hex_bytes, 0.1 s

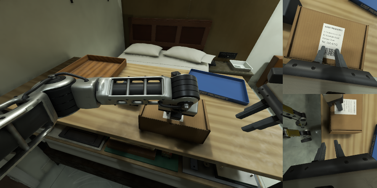R 287 270 214, -36 91 22, 6 -21 98, 28. L 125 346 321, 14 86 48, 96 0 -27, 32. Base. Head 2 39. Camera 1289, 0 62 78, 100 0 0

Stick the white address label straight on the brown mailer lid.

800800800800800800BEC8B27FF868800800800B46800800800800800
